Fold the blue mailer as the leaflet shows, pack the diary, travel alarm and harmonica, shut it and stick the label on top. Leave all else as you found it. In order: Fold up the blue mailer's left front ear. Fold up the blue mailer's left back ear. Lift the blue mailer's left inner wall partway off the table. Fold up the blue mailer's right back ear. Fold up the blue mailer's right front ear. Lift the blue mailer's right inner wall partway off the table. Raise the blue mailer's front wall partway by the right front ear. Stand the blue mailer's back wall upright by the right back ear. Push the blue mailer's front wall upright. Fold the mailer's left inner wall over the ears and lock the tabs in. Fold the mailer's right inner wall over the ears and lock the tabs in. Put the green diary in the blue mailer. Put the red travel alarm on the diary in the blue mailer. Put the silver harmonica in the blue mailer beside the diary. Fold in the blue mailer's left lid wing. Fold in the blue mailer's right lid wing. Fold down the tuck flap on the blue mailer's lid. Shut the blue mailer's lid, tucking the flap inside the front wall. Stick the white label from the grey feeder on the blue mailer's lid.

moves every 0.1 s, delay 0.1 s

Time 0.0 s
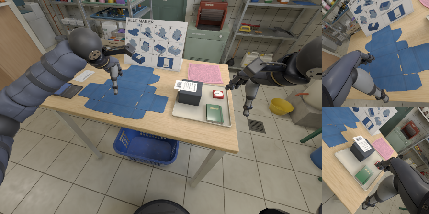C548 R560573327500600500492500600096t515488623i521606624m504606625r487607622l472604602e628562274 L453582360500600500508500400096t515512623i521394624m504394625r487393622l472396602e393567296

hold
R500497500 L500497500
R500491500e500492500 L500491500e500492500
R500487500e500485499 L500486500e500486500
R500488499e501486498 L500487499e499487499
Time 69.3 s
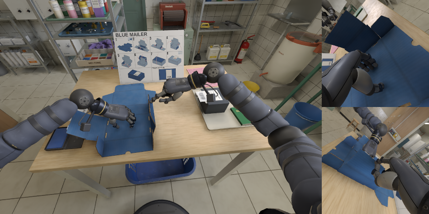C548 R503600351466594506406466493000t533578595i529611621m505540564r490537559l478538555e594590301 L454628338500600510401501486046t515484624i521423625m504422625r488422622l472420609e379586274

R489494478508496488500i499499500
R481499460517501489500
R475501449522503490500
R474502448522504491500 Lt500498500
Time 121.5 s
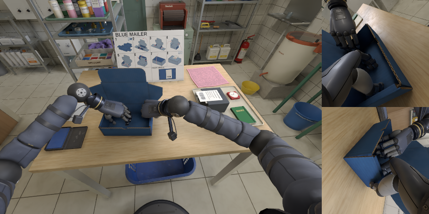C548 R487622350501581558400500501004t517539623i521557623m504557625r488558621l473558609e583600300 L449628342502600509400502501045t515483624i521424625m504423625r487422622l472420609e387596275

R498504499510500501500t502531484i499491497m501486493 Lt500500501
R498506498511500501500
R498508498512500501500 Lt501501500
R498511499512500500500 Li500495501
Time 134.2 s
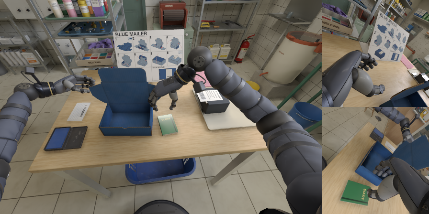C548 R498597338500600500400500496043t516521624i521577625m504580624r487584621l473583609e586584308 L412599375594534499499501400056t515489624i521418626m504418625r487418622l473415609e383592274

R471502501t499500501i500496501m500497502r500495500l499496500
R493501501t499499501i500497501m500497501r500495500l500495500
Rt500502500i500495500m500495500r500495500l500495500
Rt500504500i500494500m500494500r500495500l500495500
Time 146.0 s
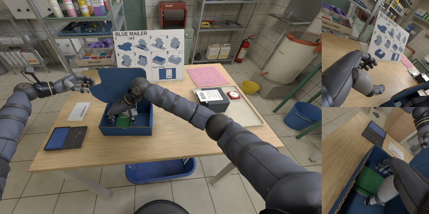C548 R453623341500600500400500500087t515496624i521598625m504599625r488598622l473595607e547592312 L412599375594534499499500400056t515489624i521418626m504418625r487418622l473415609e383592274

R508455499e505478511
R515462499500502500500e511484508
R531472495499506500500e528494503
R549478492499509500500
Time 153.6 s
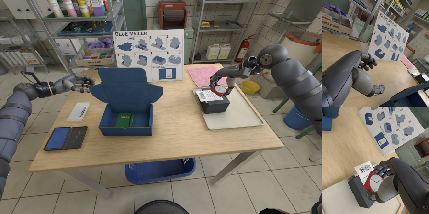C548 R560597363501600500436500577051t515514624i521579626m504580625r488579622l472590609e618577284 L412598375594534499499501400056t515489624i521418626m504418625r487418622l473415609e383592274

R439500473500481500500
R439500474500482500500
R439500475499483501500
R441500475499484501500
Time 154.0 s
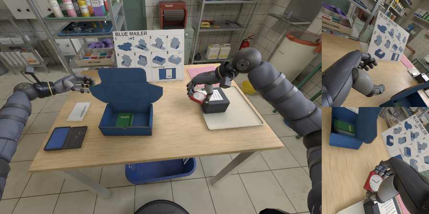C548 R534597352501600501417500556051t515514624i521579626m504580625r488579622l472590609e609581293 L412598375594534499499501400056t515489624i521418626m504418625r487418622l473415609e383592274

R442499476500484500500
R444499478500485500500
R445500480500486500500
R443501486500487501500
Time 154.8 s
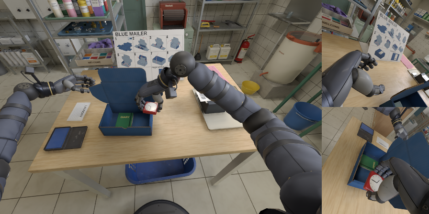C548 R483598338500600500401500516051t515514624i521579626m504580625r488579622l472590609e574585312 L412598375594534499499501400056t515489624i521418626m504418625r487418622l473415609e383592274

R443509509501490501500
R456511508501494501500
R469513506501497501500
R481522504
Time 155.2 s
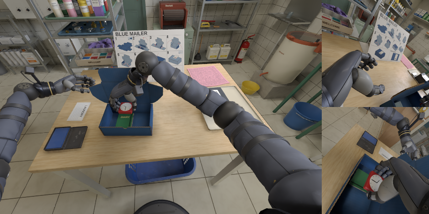C548 R459601341501600500400501501051t515514624i521579626m504580625r488580622l472590609e551583316 L412599375594534499499500400056t515489624i521418626m504418625r487418622l473415609e383592274

R489531501500499501500
R495534500
R499532500
R501527500
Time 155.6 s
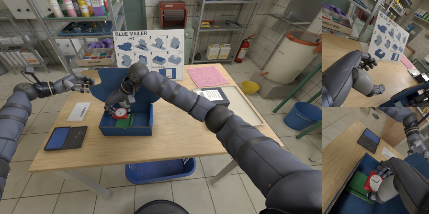C548 R453613342500600500400500499051t515514624i521579626m504580625r488580622l472590609e546587314 L412599375594534499499500400056t515489624i521418626m504418625r487418622l473415609e383592274

R501521500e503507496
R500515500
R500510500
R500506500
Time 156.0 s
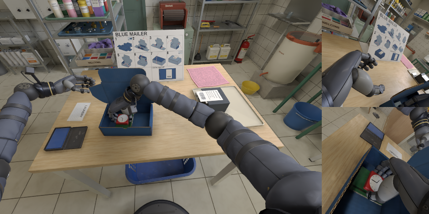C548 R453623342500600500400500499051t515514624i521579626m504580625r488580622l472590609e547591312 L412599375594534499499501400056t515489624i521418626m504418625r487418622l473415609e383592274

hold
R501500500
hold
hold
hold
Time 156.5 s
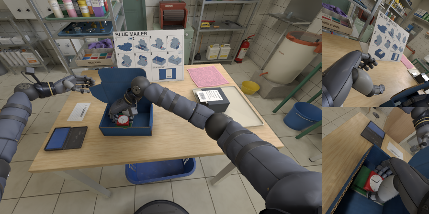C548 R453625342500600500400500499052t515513624i521580625m504580625r488580622l472590609e547592312 L412599375594534499499500400056t515489624i521418626m504418625r487418622l473415609e383592274

Rt500509499i500495499m500498499r500498500
Rt499500500i500499500m500499500r500499500
Rt500499500i500502500m500502500r500502500l500501499
Rt500498500i500503500m500503500r500503500l500503499
Rt500497500i500504500m500504500r500505500l500504498
Rt500493500i500508500m500508500r500508500l500507497
Rt500488500i500512500m500512500r500512500l499510495
Rt500491500l499507497
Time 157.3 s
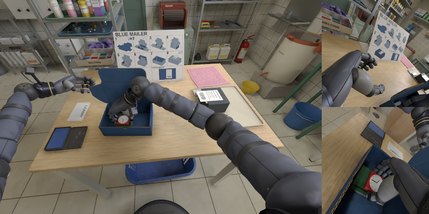C548 R453625342500600500400500499061t515509624i521585626m504585625r487585622l473592608e547592312 L412599375594534499499501400056t515489624i521418626m504418625r487418622l473415609e383592274

hold
Rl499501500
Rl500499501
hold
R500494500
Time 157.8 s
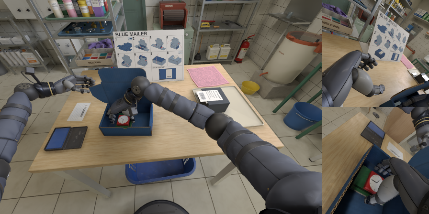C548 R453625342500600500400500499080t515499624i521594626m504595625r487594622l472597606e547592312 L412599375594534499499501400056t515489624i521418626m504418625r487418622l473415609e383592274

R500484500
R501471500
R503461500
R510457499
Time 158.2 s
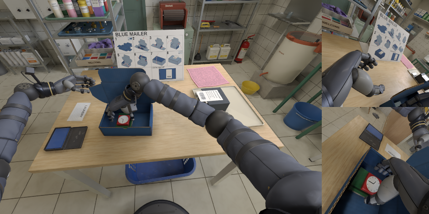C548 R453618342500600500400500499080t515499624i521594626m504595625r487594622l473594607e547589313 L412599375594534499499500400056t515489624i521418626m504418625r487418622l473415609e383592274

R520460498500500499500
R535467498500500498500
R551474497500500497500
R562482496500500496500
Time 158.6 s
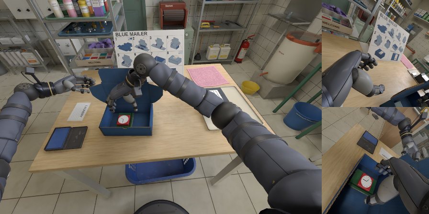C548 R462602341501600500400501500080t515499624i521594626m504595625r487594622l473594607e553583316 L412599375594534499499501400056t515489624i521418626m504418625r487418622l473415609e383592274

R564489495501500495500
R564494494501500493500e549494492
R565496494500500491500e548492490
R564497499500500490500e544490489
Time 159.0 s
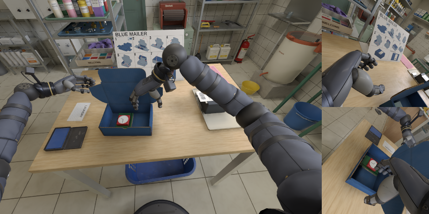C548 R488596339508600502400508500080t515499624i521594626m504595625r487594622l473594607e573581314 L412599375594534499499501400056t515489624i521418626m504418625r487418622l473415609e383592274

R562498506501500490500
R558496517502500488500
R554495527502500487500
R550494537501500486500
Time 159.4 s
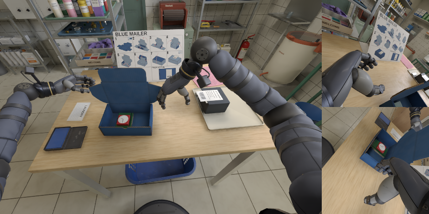C548 R515594342522597504403522501080t515499624i521594626m504595625r487594622l473594607e590576310 L412598375594534499499501400056t515489624i521418626m504418625r487418622l473415609e383592274

R547493545502500485500
R543493549503500484500e495473509
R539495550503500483500e491468511
R534498550503500483500e485470512
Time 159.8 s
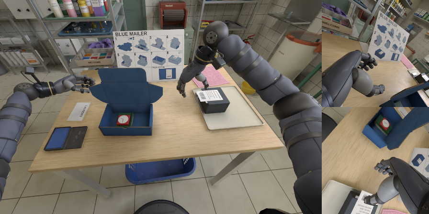C548 R536591360542590507409542502080t515499624i521594626m504595625r487594622l473594607e592567311 L412599375594534499499500400056t515489624i521418626m504418625r487418622l473415609e383592274

R527503550503500484500
R520511549503500485500
R514520548503500486500
R510526538503499489500
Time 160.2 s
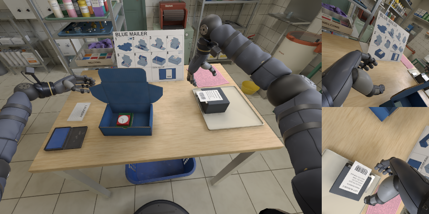C548 R550592381562578509421562504080t515499624i521594626m504595625r487594622l473594607e582557317 L412599375594534499499501400056t515489624i521418626m504418625r487418622l473415609e383592274

R506530523502499494500
R503532511
R502534506
R501527503
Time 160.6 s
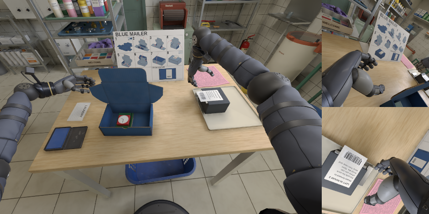C548 R553604392569571510428569504080t515499624i521594626m504595625r487594622l473594607e571559320 L412599375594534499499500400056t515489624i521418626m504418625r487418622l473415609e383592274

R500514501
hold
hold
hold
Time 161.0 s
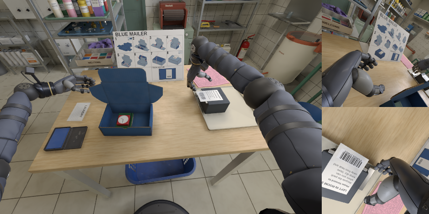C548 R554611393569571510428569505080t515499624i521594626m504595625r487594622l473594607e571563320 L412599375594534499499500400056t515489624i521418626m504418625r487418622l473415609e383592274

R500507500
R500514500
R501516500
R501513500
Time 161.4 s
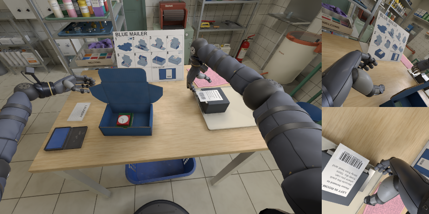C548 R554614393569571511428569505080t515499624i521594626m504595625r487594622l473594607e571564320 L412599375594534499499501400056t515489624i521418626m504418625r487418622l473415609e383592274

R503508500
R504503501
R507500501
R509500501
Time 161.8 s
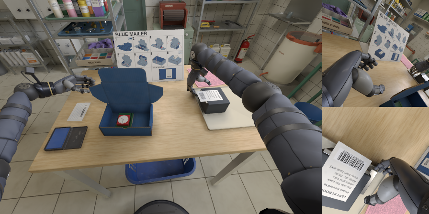C548 R555617393569571511428569505080t515499624i521594626m504595625r487594622l473594607e571566319 L412599375594534499499501400056t515489624i521418626m504418625r487418622l473415609e383592274

R512502501
R516504501
R522504502
R526502503
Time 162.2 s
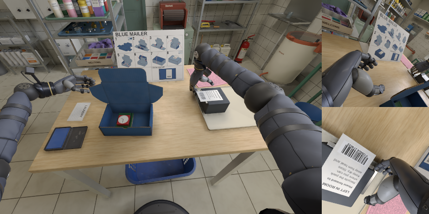C548 R560618394569571511428569505080t515499624i521595626m504595625r487594622l473594607e573566319 L412599375594534499499501400056t515489624i521418626m504418625r487418622l473415609e383592274

R530501504
R531500504
R529500504
R526499503
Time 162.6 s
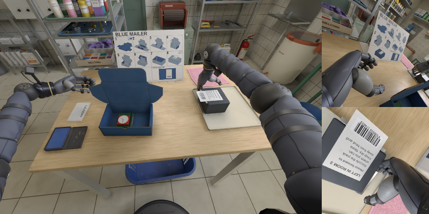C548 R572619395569571511428569505080t515499624i521595626m504595625r487594622l473594607e577566318 L412599375594534499499501400056t515489624i521418626m504418625r487418622l473415609e383592274

R520499502
R514499502
R505494501
R497487500e503491499
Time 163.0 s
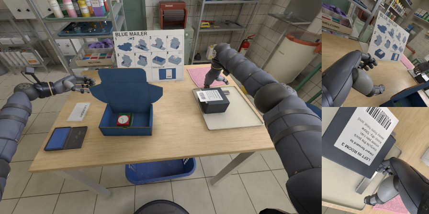C548 R581619396569571511428569505080t515499624i521595625m504595625r487594622l473594607e579565317 L412599375594534499499501400056t515489624i521418626m504418625r487418622l473415609e383592274

R495478499
R499475499
R501483500
hold
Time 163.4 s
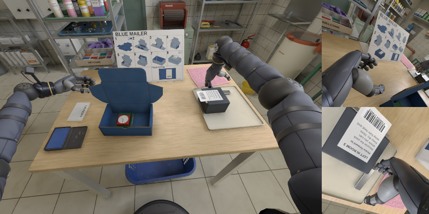C548 R580611396569571511428569505080t515499624i521595626m504595625r487594622l473594607e580561317 L412599375594534499499501400056t515489624i521418626m504418625r487418622l473415609e383592274

R500500500
hold
R500499500501501500500t500504500i500496500m500496500r500497500l499495502
R502497501504509504500t500512500i500488500m500488500r500489500l499488502
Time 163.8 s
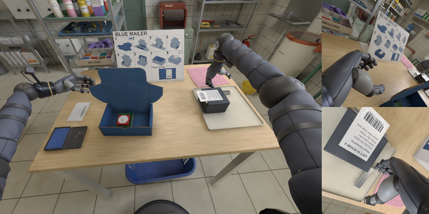C548 R580609396569571511428569505080t515499624i521595626m504595625r487594622l473594607e580560317 L412599375594534499499500400056t515489624i521418626m504418625r487418622l473415609e383592274

R504494502506518509500m500488500l500488501
R506492503508525512500t500511500i500489500m500488500r500489500l500491500
R507491504510528514500t500501500i500499500m500499500l500500499
R506492503510530515500t501507500i500497500m500498500r500494500l500499500
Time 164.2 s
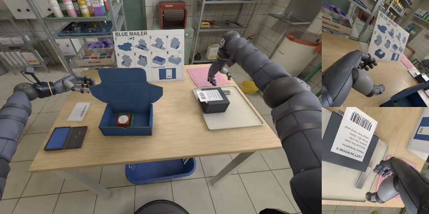C548 R581607397563578501425560527056t515511624i521582626m504582625r487583622l473580609e583560316 L412599375594534499499500400056t515489624i521418626m504418625r487418622l473415609e383592274

R507493502510530515500t500503500i500496500m500496500
R507496502510530514500
R506499502510530514500t500503500m500498500
R505504500511531515500t501511498i500495499m500498499e527513482
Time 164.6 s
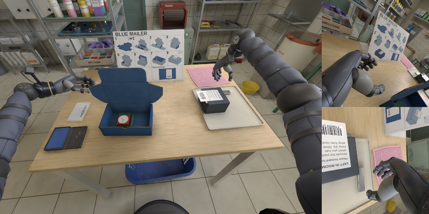C548 R583605398542590490435537567047t515516625i521578626m504578625r488577622l473580609e593562312 L412599375594534499499500400056t515489624i521418626m504418625r487418622l473415609e383592274

R506508499511531515500t500502500i500498500m500499500e528514478
R506512498511531515500t500498500i500501500e526515477
R506513497510530515500m500500501
R505512497509526513500i500501500
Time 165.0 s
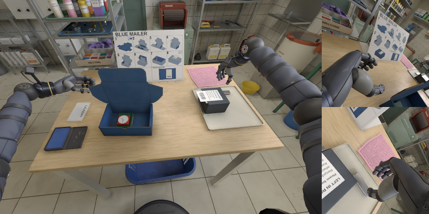C548 R584608398517598492467513594041t515520624i521575625m504576625r488577622l473580609e604568303 L412599375594534499499501400056t515489624i521418626m504418625r487418622l473415609e383592274

R503510498507521511500
R501506499504512507500
hold
R500500500500501500500
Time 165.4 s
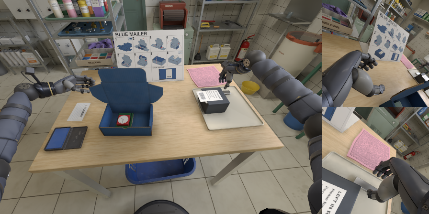C548 R585613397500600500496500600044t515517624i521577625m504577626r488577622l473580609e609573296 L412599375594534499499500400056t515489624i521418626m504418625r487418622l473415609e383592274

hold
hold
R501510499
R501520499
